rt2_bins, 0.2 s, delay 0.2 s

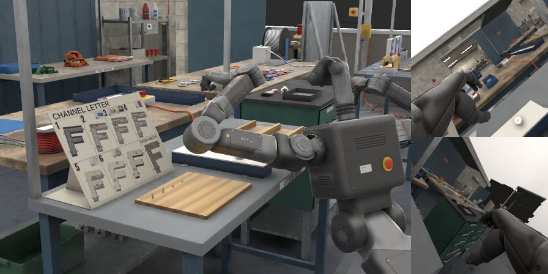R 480 -396 160, 60 -23 -77, 72 -26 64, 86, tips 15 -4 124, 21 98 125, 4 97 125, -13 98 122, -27 94 107. L 466 326 229, 58 16 -80, -77 -21 -60, 59, tips 15 -10 125, 23 -84 125, 6 -84 125, -10 -41 66, -21 -39 59. Base. Camera -1150 1290 566, 84 -49 -25, -50 -86 1

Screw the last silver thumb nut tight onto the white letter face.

0 128 128 128 128 128 128 26 128 128 128 128 128 128 128 128 128 128 128 128 128 128 128 128 128 128 128 128 128 97 128 128 128 128 128 128 128 128 128 128 128 128 128 128 128 128 128 128
